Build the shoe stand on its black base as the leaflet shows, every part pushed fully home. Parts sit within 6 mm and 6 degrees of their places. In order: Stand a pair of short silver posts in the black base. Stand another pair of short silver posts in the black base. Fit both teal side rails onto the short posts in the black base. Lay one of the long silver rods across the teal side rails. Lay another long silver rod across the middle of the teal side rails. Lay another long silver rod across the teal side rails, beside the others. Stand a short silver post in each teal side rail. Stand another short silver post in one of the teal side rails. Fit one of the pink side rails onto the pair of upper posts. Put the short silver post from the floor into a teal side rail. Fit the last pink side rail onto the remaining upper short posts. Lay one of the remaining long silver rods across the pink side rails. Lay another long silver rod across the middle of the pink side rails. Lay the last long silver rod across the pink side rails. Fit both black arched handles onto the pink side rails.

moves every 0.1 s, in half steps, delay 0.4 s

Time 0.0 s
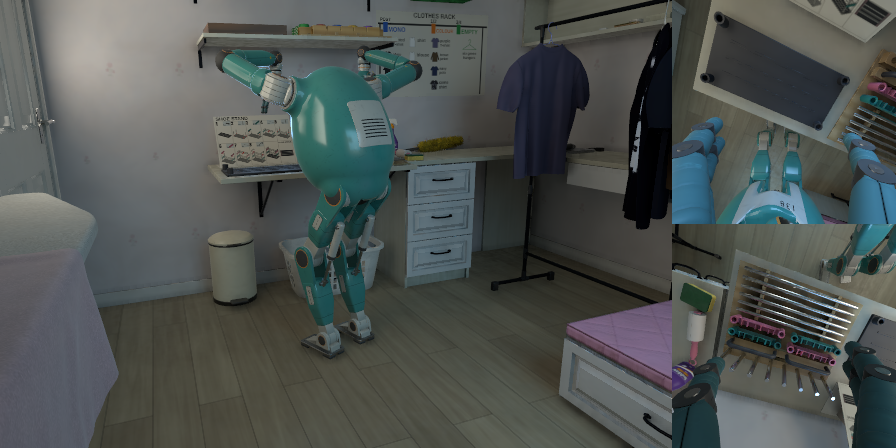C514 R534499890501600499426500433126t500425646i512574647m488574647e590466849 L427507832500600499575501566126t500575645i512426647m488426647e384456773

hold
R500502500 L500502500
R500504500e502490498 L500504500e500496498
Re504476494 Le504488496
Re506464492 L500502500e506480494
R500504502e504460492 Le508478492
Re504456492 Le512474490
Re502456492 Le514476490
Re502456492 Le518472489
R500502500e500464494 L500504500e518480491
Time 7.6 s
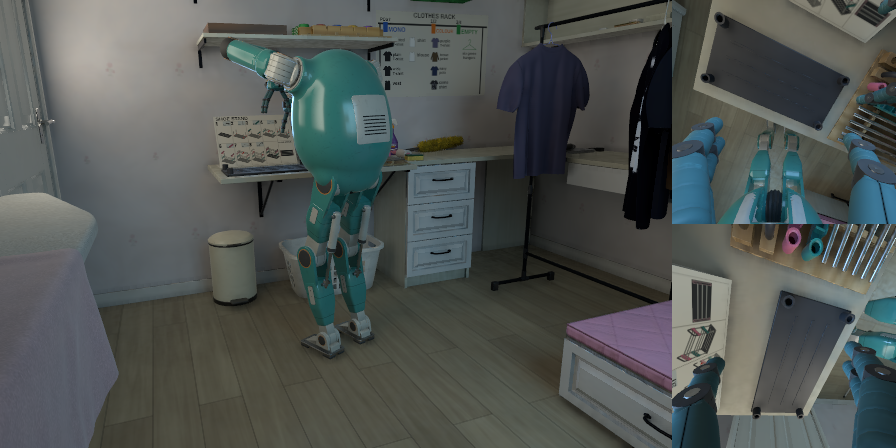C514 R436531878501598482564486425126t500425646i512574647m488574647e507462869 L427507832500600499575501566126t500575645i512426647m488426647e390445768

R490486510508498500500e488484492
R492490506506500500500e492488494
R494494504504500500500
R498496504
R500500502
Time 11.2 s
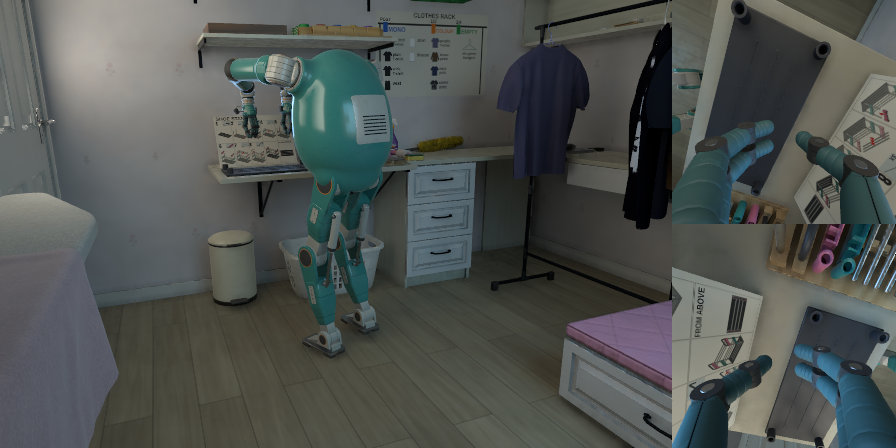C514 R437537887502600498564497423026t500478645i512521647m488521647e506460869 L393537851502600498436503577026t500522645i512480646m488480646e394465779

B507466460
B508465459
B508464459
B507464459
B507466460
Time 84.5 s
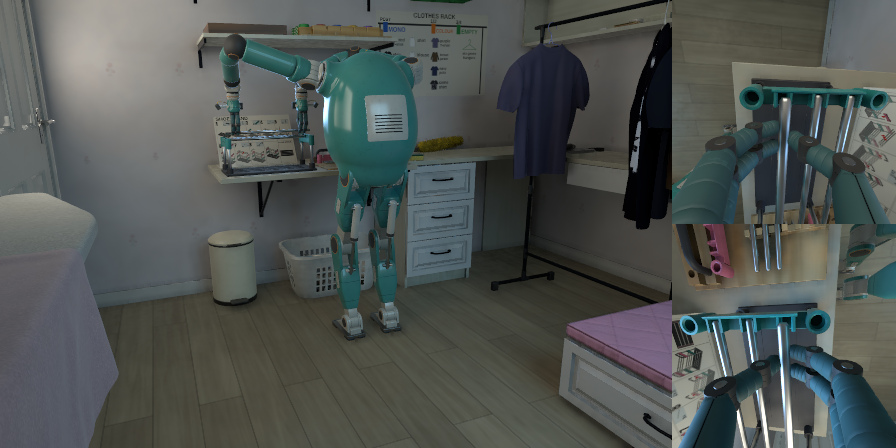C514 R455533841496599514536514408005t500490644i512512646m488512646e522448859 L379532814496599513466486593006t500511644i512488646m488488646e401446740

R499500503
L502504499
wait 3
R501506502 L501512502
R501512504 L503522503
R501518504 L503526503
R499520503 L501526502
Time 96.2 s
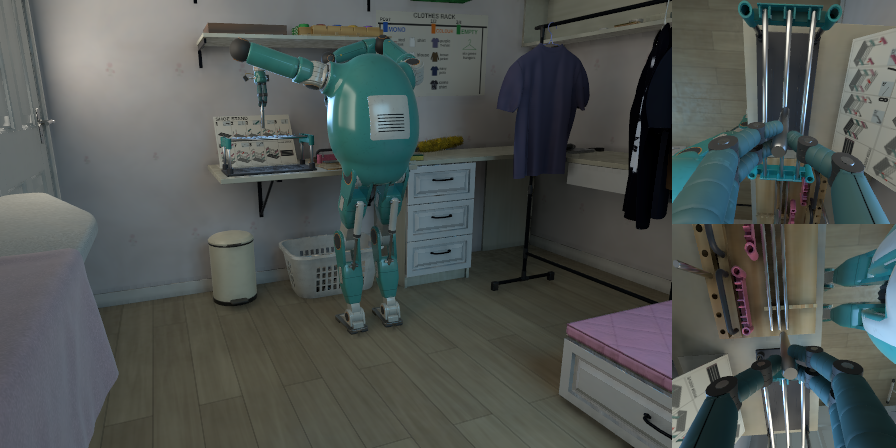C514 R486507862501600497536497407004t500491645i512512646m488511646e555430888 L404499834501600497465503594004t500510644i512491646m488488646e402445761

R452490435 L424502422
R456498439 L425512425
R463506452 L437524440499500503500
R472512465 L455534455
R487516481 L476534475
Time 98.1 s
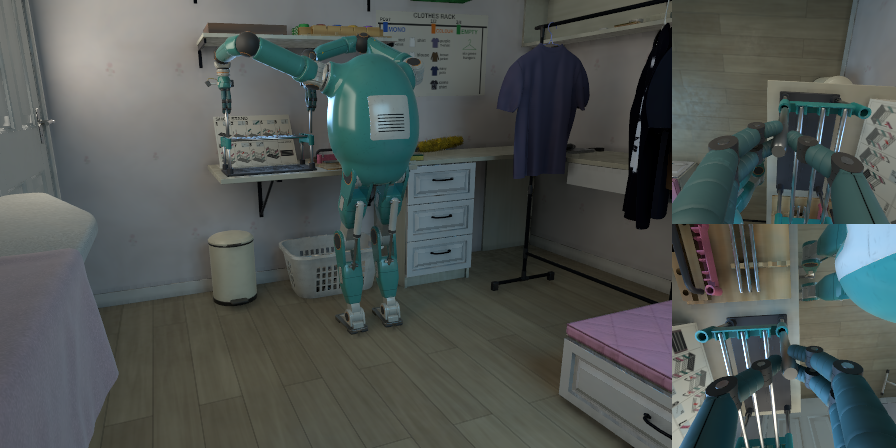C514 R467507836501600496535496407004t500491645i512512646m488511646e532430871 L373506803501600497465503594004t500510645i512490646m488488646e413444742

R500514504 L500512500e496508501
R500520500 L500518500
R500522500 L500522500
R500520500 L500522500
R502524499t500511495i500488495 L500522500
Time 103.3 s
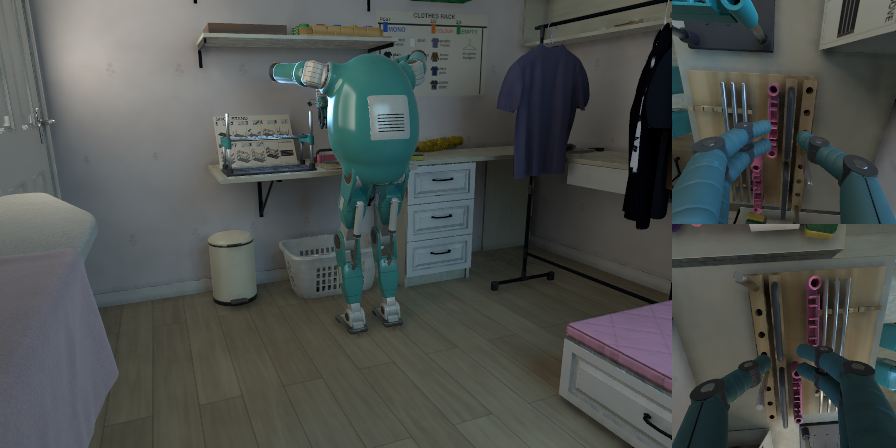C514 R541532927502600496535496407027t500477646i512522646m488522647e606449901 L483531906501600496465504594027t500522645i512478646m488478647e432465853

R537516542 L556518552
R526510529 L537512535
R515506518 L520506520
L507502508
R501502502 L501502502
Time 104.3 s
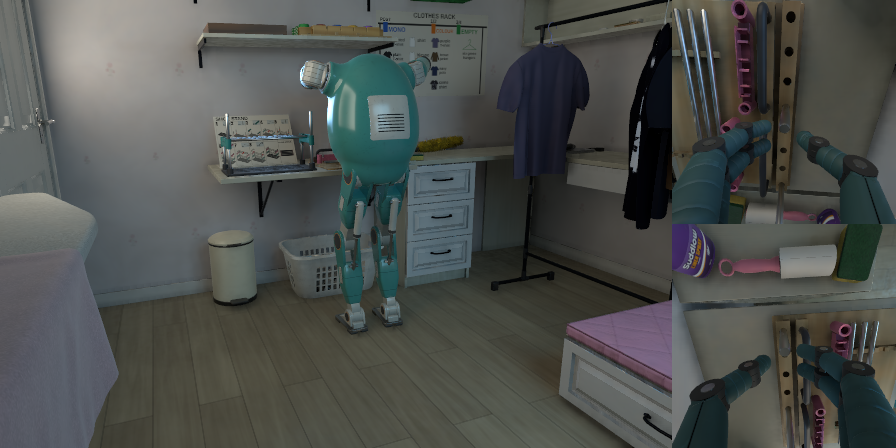C514 R556539945502600496535496407027t500477646i512522646m488522647e610456901 L504538926502600497465504594027t500522645i512478646m488478647e464472865

R500512500t500505500i500495500m500495500 L499510503501498502500t500495500i500504500m500505500
R499528503503502501500 L500524506
R501544502t500505500m500495500 L501542504i500504500m500505500
R500550500t500505500i500495500m500495500 L501550502t500495500i500504500m500505500
R500544500t500505500i500495500m500495500 L498542501t500495500i500504500m500505500
R498528501t500505500i500495500m500495500e491510503 L500528500i500504500m500505500
R500514500t500505500i500495500m500495500e494500502 L502514499t500495500i500504500m500505500
R500504500t500504499i500498499m500497499 Li500504500
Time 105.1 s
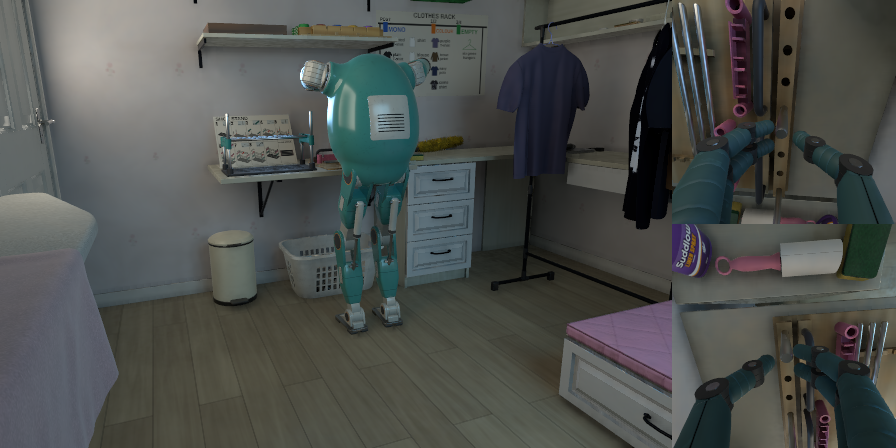C514 R556545945501600497535497406018t500482646i512517646m488517647e609460902 L504544927501600497465503593018t500518645i512482646m488483647e466477865

Rt500509496i500494497m500493497 Lt500501500i500504500
Rt500514493i500490495m500490495 Lt500495498i500503499m500504498
Ri500490496 Lt500489495i500507497m500508496
Ri500490496m500490496 Lt500485493i500509496m500510495
R500498500t500513494i500489496m500490496 L500496500t500487494m500509496
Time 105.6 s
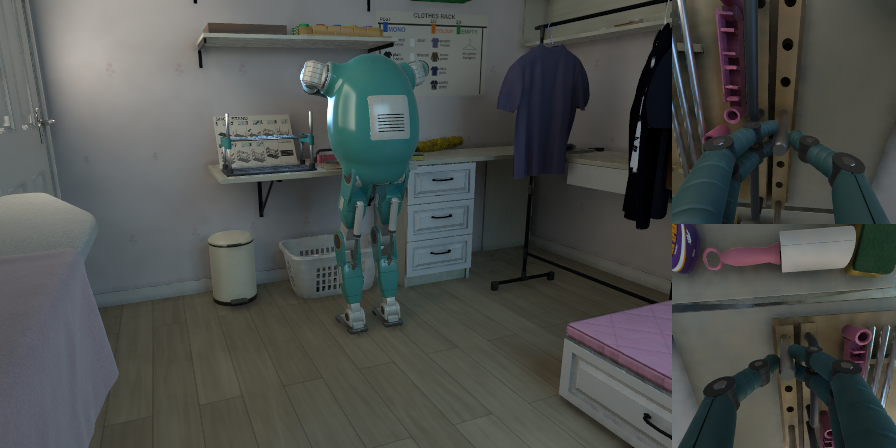C514 R556551945501600497535497406007t500488646i512512646m488512647e608461903 L504550927501600497464503593008t500512646i512487647m488489647e467479865

R500488500 L500484500t500487494i500511496m500509497
R498472501 L500468500t500486493i500512495
R497452499 L498442501m500509496
R496438495 L495418498m500509496
R486434484498502501500 L488402492t500487494
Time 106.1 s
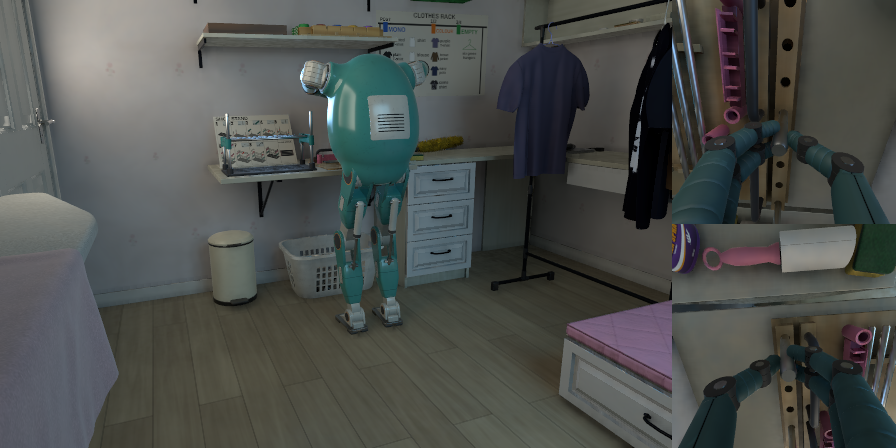C514 R556551945501600497535497406004t500489645i512511646m488511646e608461902 L504549927501600497464503593004t500510645i512488646m488491645e466478865

R470438471498504501500 L479400484m500508497
R456442457500508500500 L464404473
R448450445500510500500 L452412462
R442458441498510501500 L440428452
R438464438498510501500e473470497 L430442445
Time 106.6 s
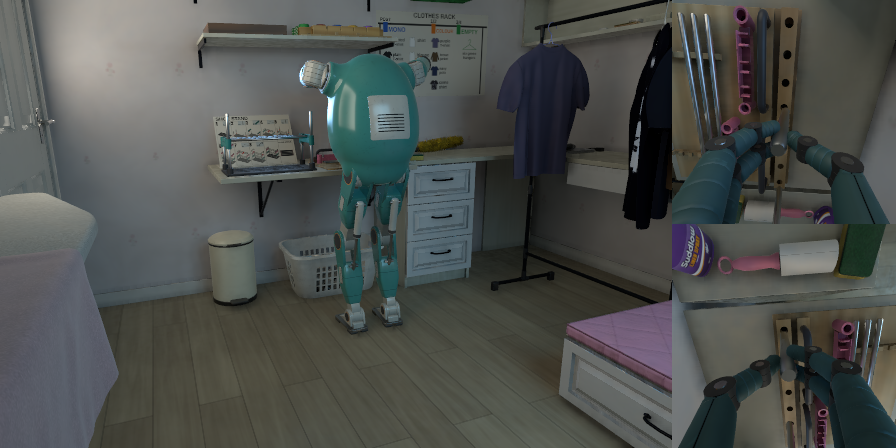C514 R554536943501600497534497406004t500489645i512511646m488510646e610453901 L503529926501600497465503593004t500510644i512488646m488492646e460465865

R438468438500510500500e470470498 L422458439
R438472436500510500500e468474499 L419468436
R437478434498512501500e462480501 L416484433
R436474436498512501500e457476499 L416486433
R436478436498510501500 L416494433
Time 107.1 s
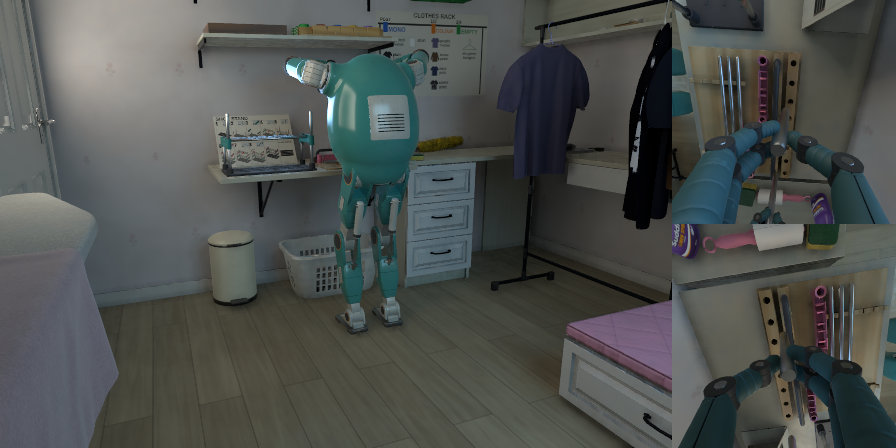C514 R539524928501600497525497403004t500489645i512511646m488510646e604445899 L487509914501600498465502593004t500510644i512488646m488492646e438454855

R437480434498510501500 L416496433
R437478434498510501500 L416494433
R437478434500510500500 L415496431
R437478434500510500500 L415498431
R435478434498510501500 L414496434
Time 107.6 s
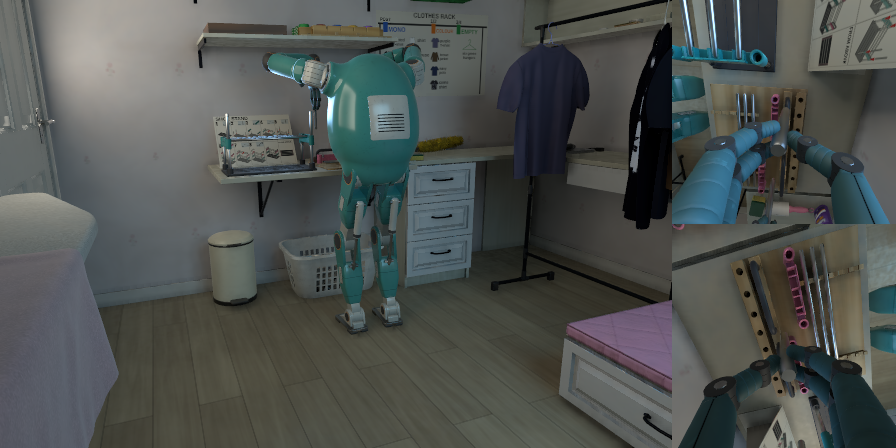C514 R523518910501600497515497401004t500489645i512511646m488510646e593439899 L464505895501600497464503593004t500510644i512488646m488492646e415452836

R436478436498510501500 L414496434
R438478436498512501500 L415496431e469490405
R438478436501512502500e437474474 L415496431e476488402
R437478434501510502500 L416496433
R435476434498510501500 L414496434
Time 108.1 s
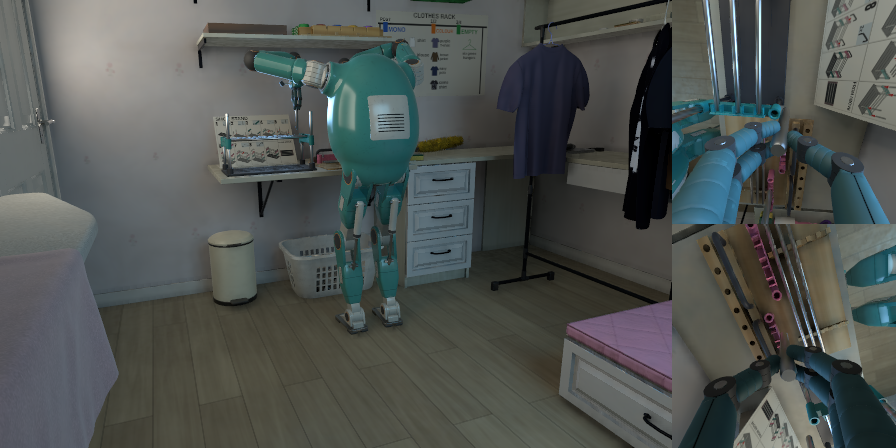C514 R505512892501600497505497400004t500489645i512511646m488510646e576434897 L441504877501600497465503593004t500510644i512488646m488492646e401452812

R436480436498510501500 L413498432
R435478439500510500500 L415496431
R433478440500510500500 L415496431
R430480443498510501500 L414496434
R426482451499510503500 L412496435
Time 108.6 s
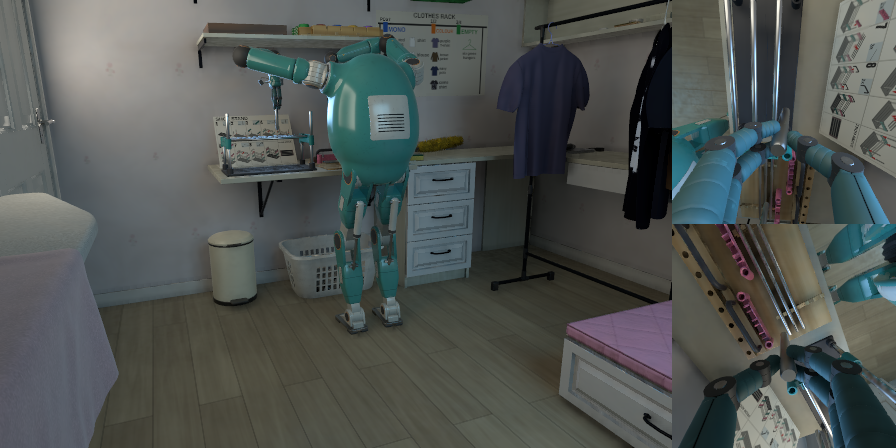C514 R488506875500600497494497400004t500489645i512511646m488510646e558429889 L417503858501600497465503593004t500510644i512488646m488492646e397449786

R427486465501510502500 L411498439499502503500
R432490483500510500500 L407500445
R443498508500508500500 L402502455
R455506534500506500500 L399506469
R465514560501508502500 L404510495
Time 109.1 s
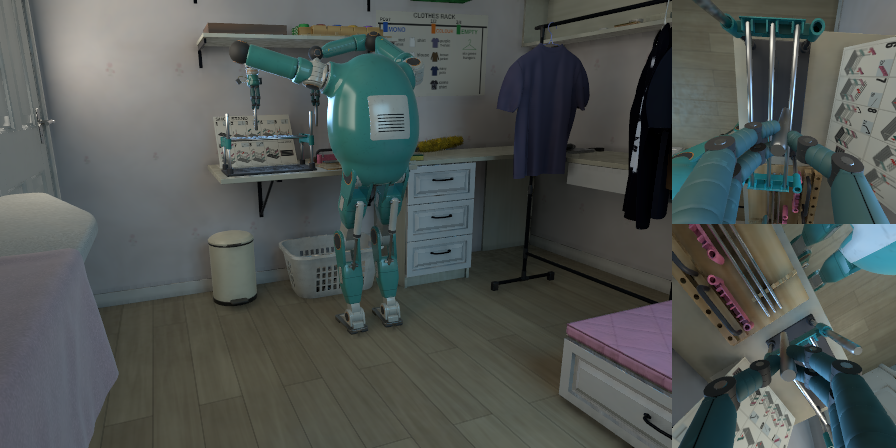C514 R469501860500600497485497401004t500489645i512511646m488510646e540428877 L394502840502600497465503593004t500510644i512488646m488492646e400447766

R471518572501508502500 L415514523
R476520568500506500500 L434516546
R482522554 L454514555e487518569
R488520532 L474510544t500488495i500513494m500507497e490508553
R496516512 L489504528
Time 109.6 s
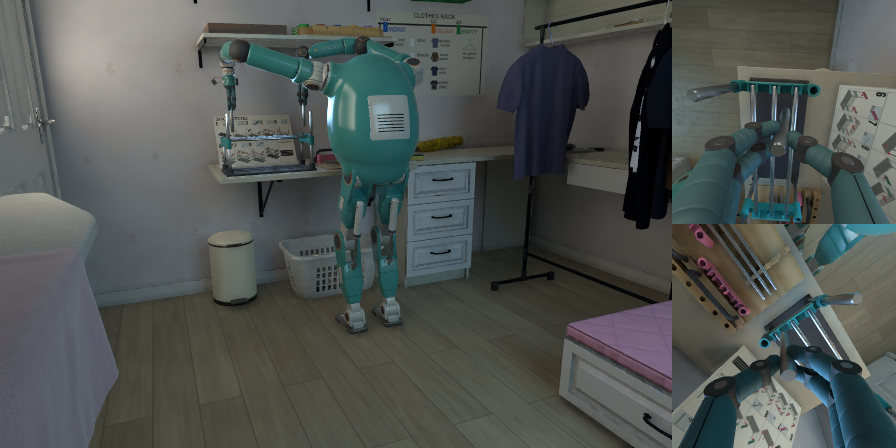C514 R456502867499600497477497403004t500489645i512511646m488510646e530437874 L368504833502600497465503594004t500510644i512488646m488492646e399449769

R501512502 L498504511
hold
Li500512495m500507498
hold
Lt500488495m500506498
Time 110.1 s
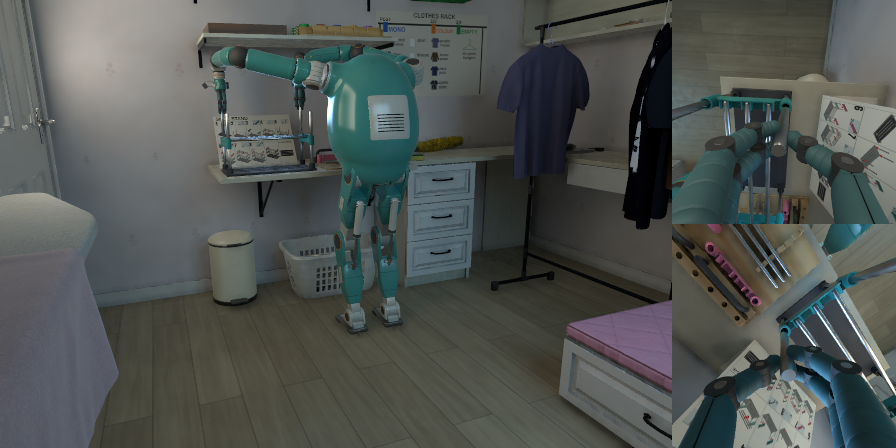C514 R452507877500600496476497403004t500489645i512511646m488510646e527443874 L359507843501600497465504594004t500510645i512488646m488492646e397452781

Lt500489495i500511495
hold
Lt500490496m500505498
hold
Li500510496
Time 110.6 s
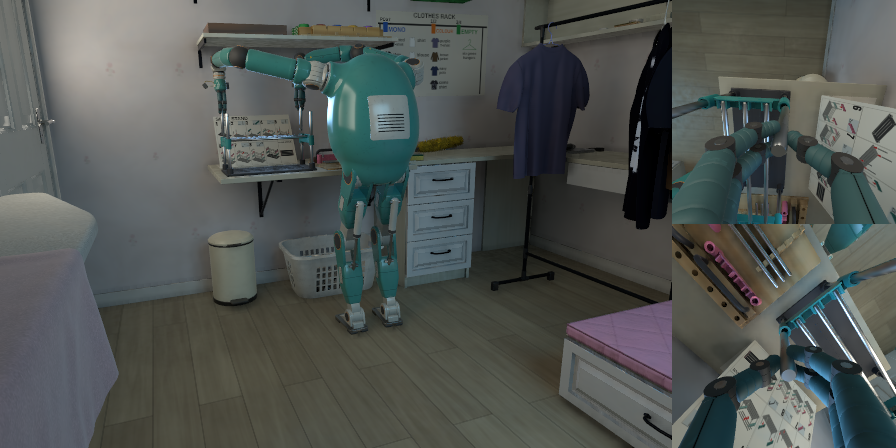C514 R452507877500600497475497403004t500489645i512511646m488510646e527443874 L359507843501600497465503594004t500511645i512488646m488492646e397452781

L498500501
R500502500 L497502499499500498500t500490496m500504498
R500506500 L497504499499500496500t500491496
R501508497500502500500 L495506498498498494500i500509496
R501510497 L495506498
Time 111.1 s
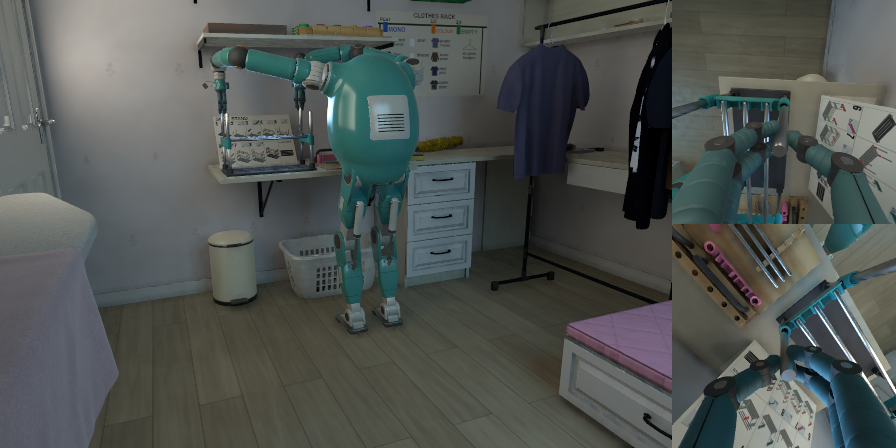C514 R452507877500600497476497403004t500489645i512511646m488510646e527443874 L359507843501600497465503594004t500511645i512488646m488492646e397452781

R500514500 L497512499499500498500
R500520500 L500518500
R500522500 L500516500
R500522500 L500508500t500490495i500511495m500505498
R500522500 L500504500
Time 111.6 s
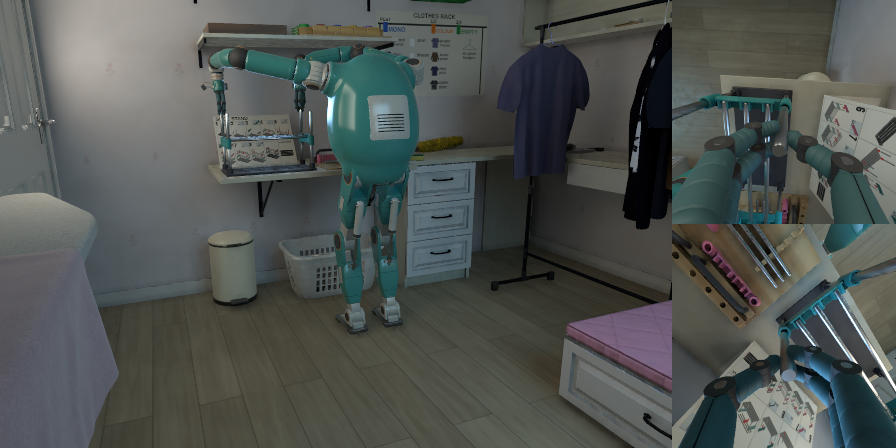C514 R452509876499600497475497403004t500489645i512511646m488510646e527443874 L358509843504600496465505593004t500511645i512488646m488491646e396453783

R500526500 L500506500
R500528500 L500510500t500489495m500506498
R500528500 L498512501t500488495i500512495
Lm500507498
R501516497
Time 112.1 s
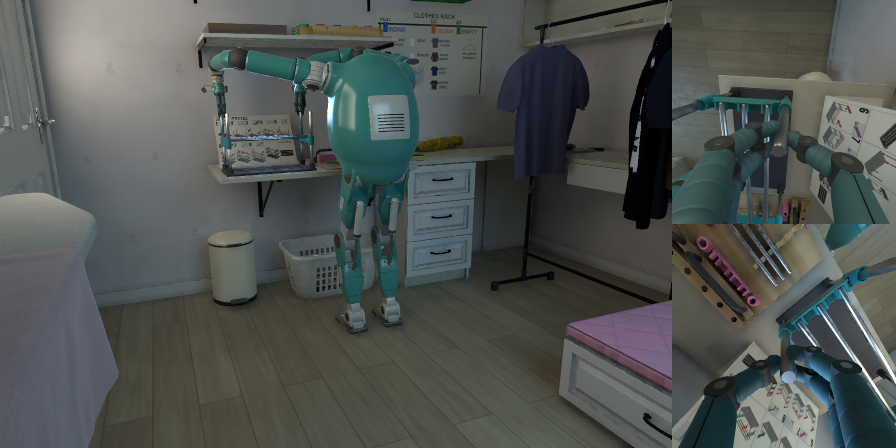C514 R452513877499600497474497403003t500490644i512511645m488510645e527445875 L358511843504600496465505593004t500511645i512488646m488491646e396454783

hold
hold
Lt500490495i500511495m500505497
Lm500505498
L500502500t500485493i500515494m500509496
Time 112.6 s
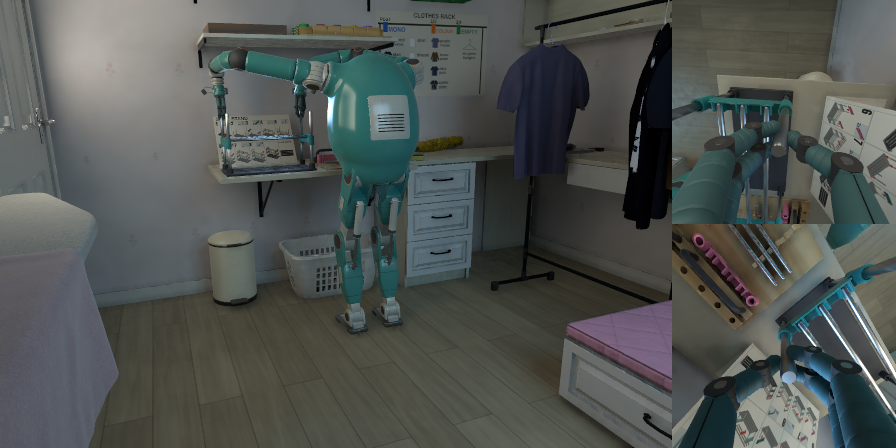C514 R452516876499600497474497403003t500490644i512511645m488510645e527446875 L358513843504600496465505593004t500510645i512488646m488492646e396454783

Lt500482491i500517492m500512495
L498506501t500481490
L498512501i500518492
L498516501
L500514500
L500516500
L498518501
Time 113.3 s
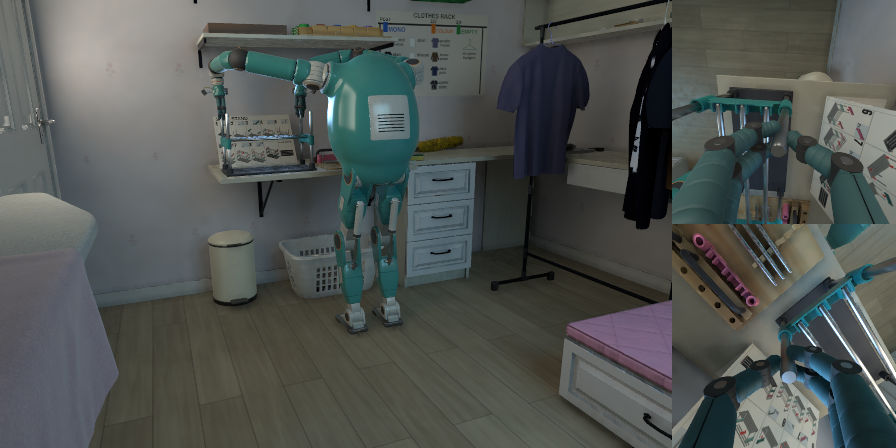C514 R452516876499600497474497403003t500490644i512511645m488510645e527446875 L358514843504600496465505593003t500510644i512488646m488492646e396454783

L498520501
hold
L497518499i500515494m500512494
hold
hold
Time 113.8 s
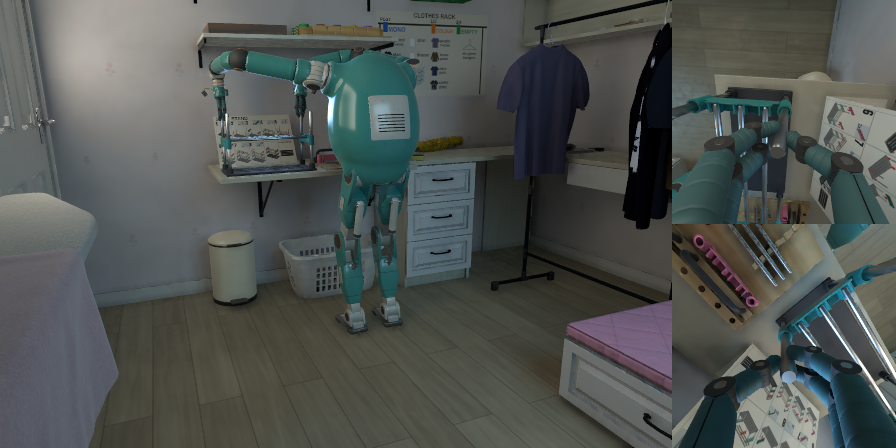C514 R453516876499600497474497403003t500490644i512511645m488510645e527446875 L358515843504600496465505593001t500509644i512488645m488494645e396455783

R498508501t500508497i500495499m500496499 L497512499t500491496i500509497m500506497
R498504501500500500500t500483504i500518504m500518504 L497506499t500501500i500501500m500500501
R498500501t500463504i500536504m500544503 L500500500500500500500t500502500i500499500m500498500
R500494500t500449502i500543502m500551501 L501494502t500503500i500498500m500497500
R500484500t500459498i500536499 L500484500t500503500i500497500m500495500
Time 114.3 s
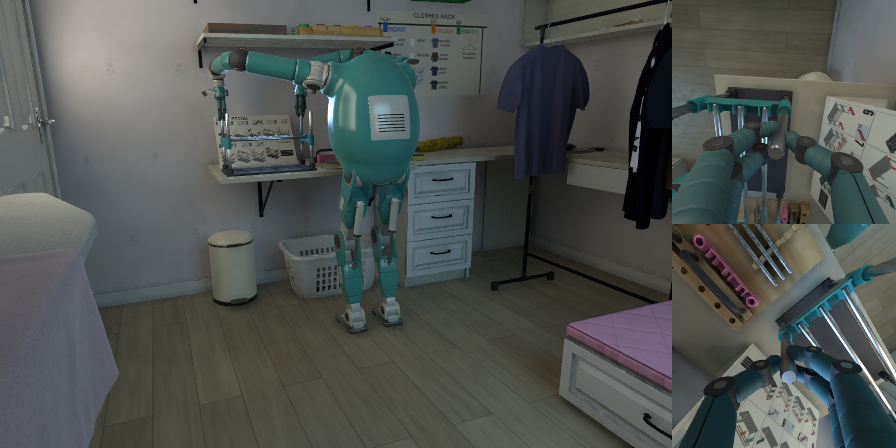C514 R453516876499600497474497403004t500490644i512511646m488510645e527446875 L358515843504600496465505593001t500508643i512486645m488494645e396455783

R502482499i500524497 L502472499t500509501i500493500m500486501
R502472499i500513497m500507498 L503456497t500518502i500483500m500478501
R500460500 L504442492t500525501i500473499m500466500
R501456497 L510450471500498500500t500528501i500465497m500458498
R503460490 L520470446500494500500t500529501i500460495m500452495
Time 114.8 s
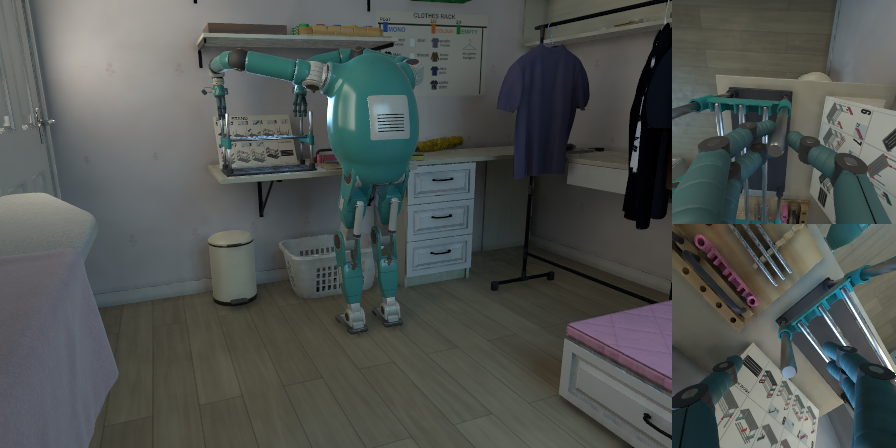C514 R453513876499600497474497403103t500438647i512557649m488561648e528445875 L358512843504600496465505593011t500514644i512480646m488490645e396454782

R509470478500504500500 L532486426500488500500t500528500i500472498m500467497
R514482463500506500500 L544494424500484500500t500520500i500489501m500486501
R517492453500508500500 L566498443500482500500t500512499i500503502m500501503
R520498450500510500500 L585500471499480498500i500506502
R526506461498512501500 L598500494499480498500m500504502
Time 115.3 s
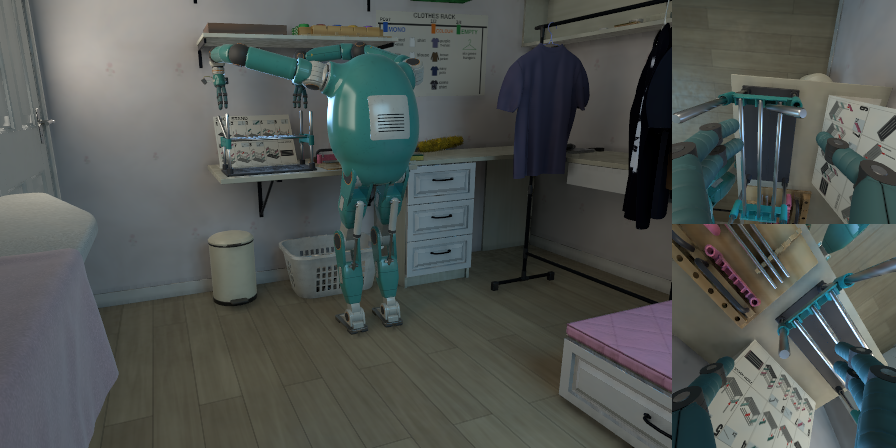C514 R454503874499600497473497404111t500436646i512563647m488563647e529439874 L362501832503600497460504592102t500553646i512433644m488435643e399449770

R533514473498512501500 L604500510501478497500i500502501
R542524487500512500500 L606500521502478499500e505502490
R549530499499512498500 L604498528500478500500
R555536510499514498500 L604498532499478498500
R558538517500516500500e543486525 L603500536499478498500
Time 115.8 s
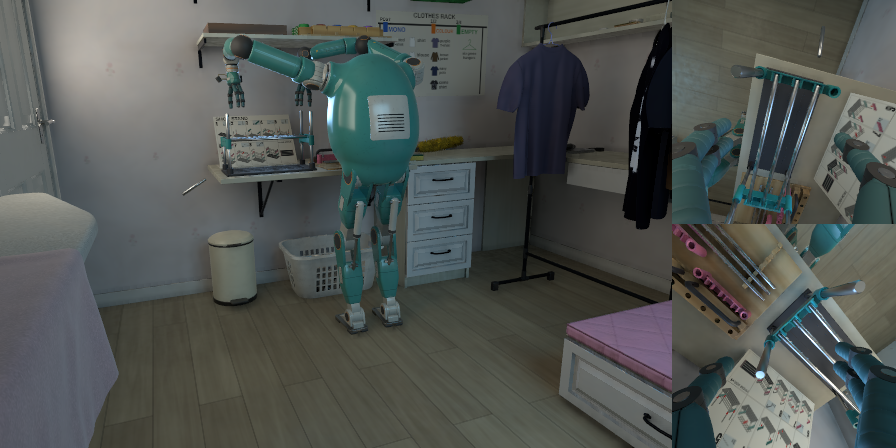C514 R460503863498600498464497407111t500435646i512563647m488563647e535432875 L386500825504600498444504583112t500565645i512436646m488436646e405444755

R558540523500516500500 L601500537501476497500
R555538527500516500500 L601498537501476497500
R555538529499516498500 L601498537499478498500
R554538531499516498500 L601500537500478500500
R555540533499516498500 L603500536500476500500
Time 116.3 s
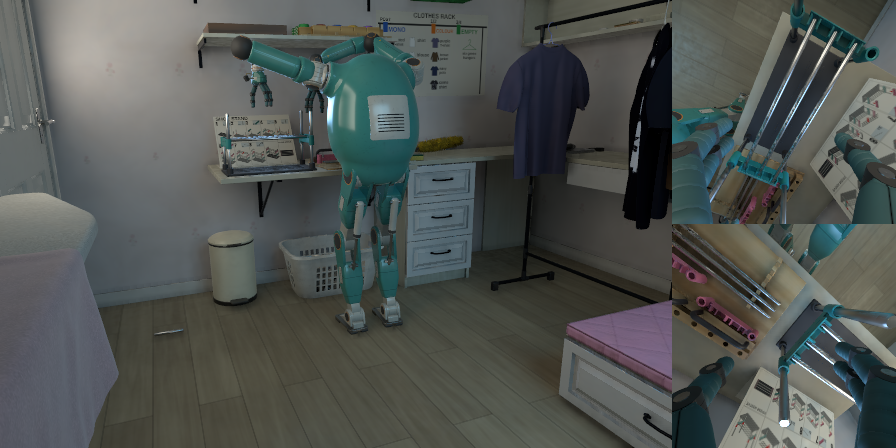C514 R475512866498600499452498413111t500435646i512563647m488563647e546428882 L414500833503600499428503569112t500565645i512436647m488436647e403445760

R553540534500516500500 L603498536499476498500e489500598
R552538532500516500500 L601498537499478498500e498494603
R552536532500516500500 L601498537502478499500
R554542531499518498500 L603502536499476498500
R553534534502518499500 L601496537499476498500
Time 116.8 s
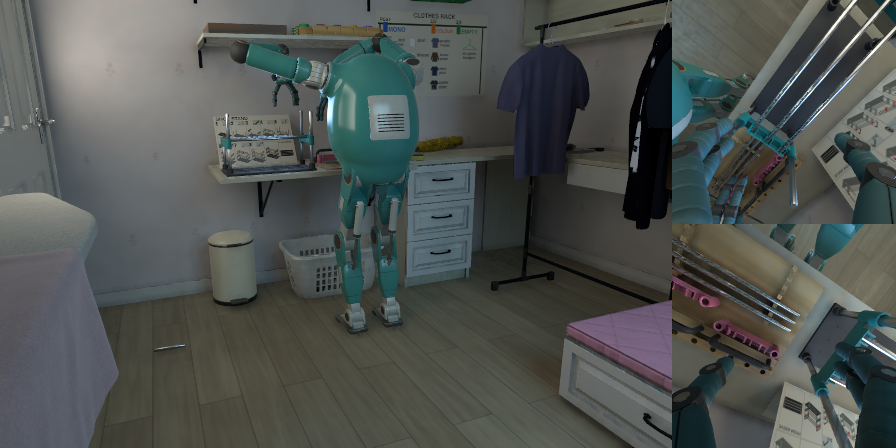C514 R490523874498600499439498421111t500435646i512563647m488563647e557429888 L441499843503600499415503552112t500565645i512436647m488436647e398447782

R555538533502516499500 L601500537500476500500
R554540531500516500500 L601502537500478500500
R554540531499516498500 L602504539500478500500
R554538531499516498500 L599510542499476498500e568486596
R552538532500516500500 L594518546499476498500
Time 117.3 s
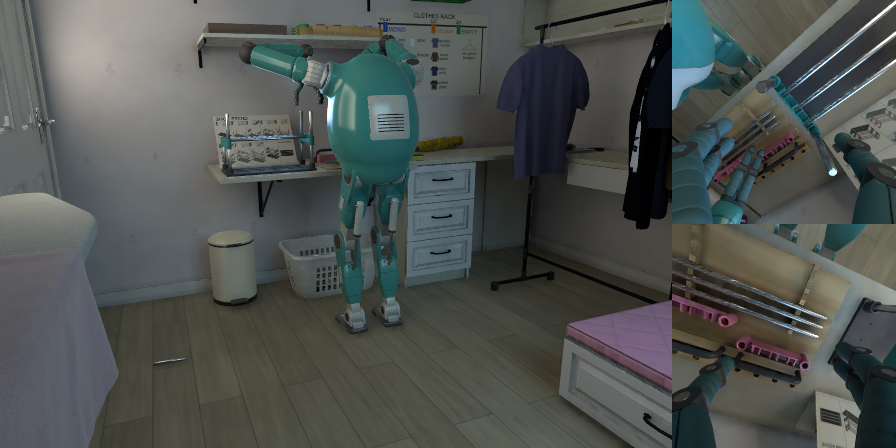C514 R505533883499600500427499432111t500435646i512563647m488563647e566431893 L469499853502600500406502533112t500565645i512436647m488436647e404445814

R555538533502516499500 L589528550500478500500
R555538533502516499500 L578542556502478499500
R552538532500516500500 L565556561502478499500
R554538531499516498500e529514509 L544570562500478500500
R554538531499516498500 L527580562500478500500
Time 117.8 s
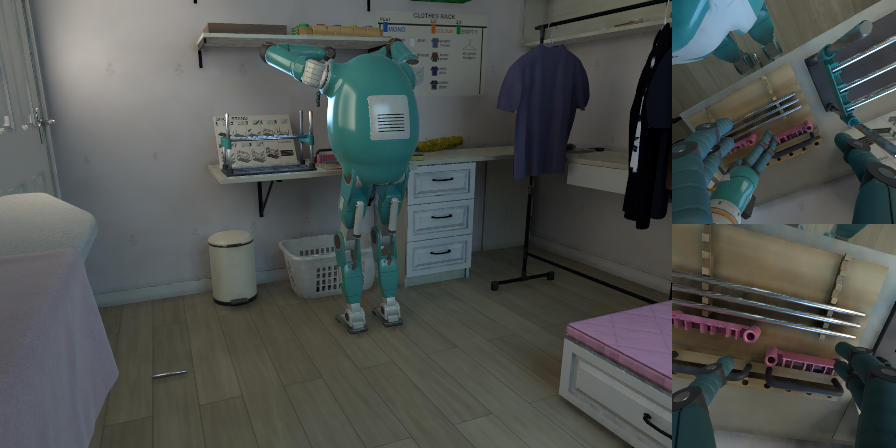C514 R519543892499600500417499444111t500435646i512563647m488563647e576434897 L495503865501600499401501512112t500565645i512436647m488436647e424443841

R550536531502514499500 L507586559502478499500
R547534529502512499500 L492590558502478499500
R541528523500510500500 L482590556500478500500
R532520518 L479590553500478500500
R522514513 L479590553501480502500
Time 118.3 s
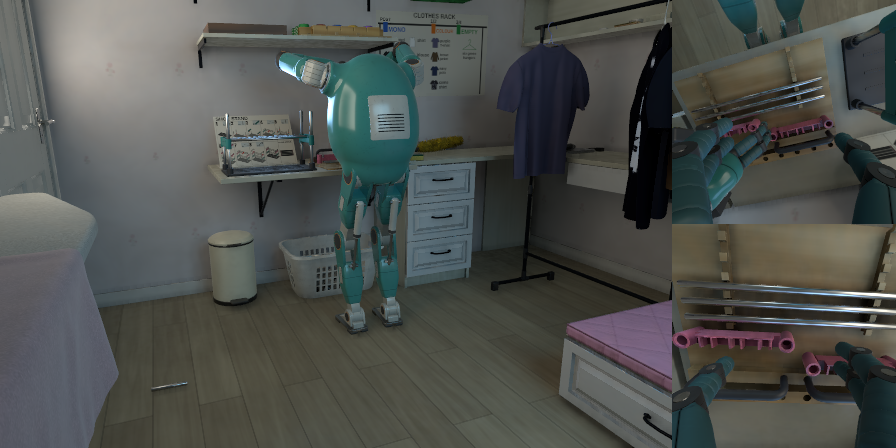C514 R534553900500600500410500457111t500435646i512563647m488563647e585439900 L506522882501600500400501491112t500565645i512436647m488436647e437453854

R512508508e512512504 L480590550501484502500
R506504504e508510504 L482578543502488499500
Re503504501 L487564533502492499500
L492540520
L497524510
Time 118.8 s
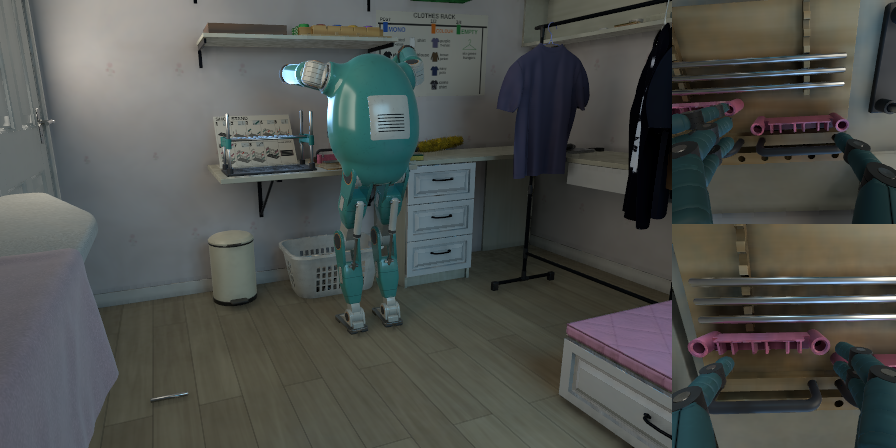C514 R541558905499600500408499461111t500435646i512563647m488563647e591443901 L501547897500600499404500472112t500565645i512436647m488436647e441469858

L499512503
hold
hold
hold
hold
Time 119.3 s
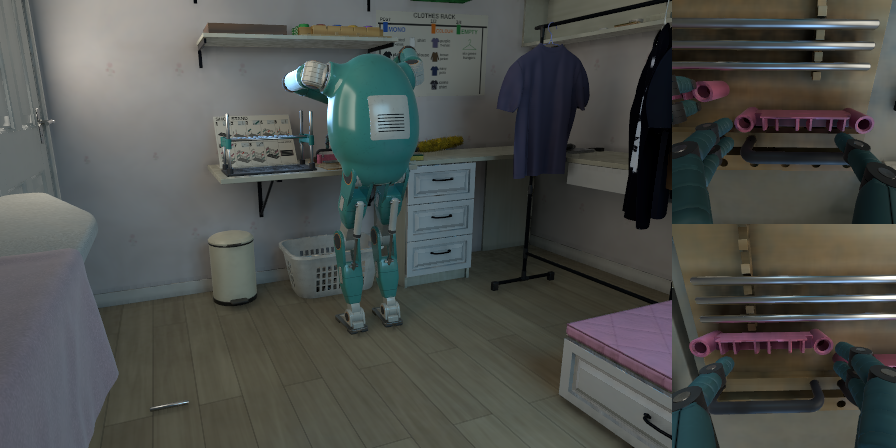C514 R542558905499600500408499461111t500435646i512563647m488563647e591443901 L499557902500600500405500469112t500565645i512436647m488436647e443476859

hold
hold
hold
Le508478504
Le518452508
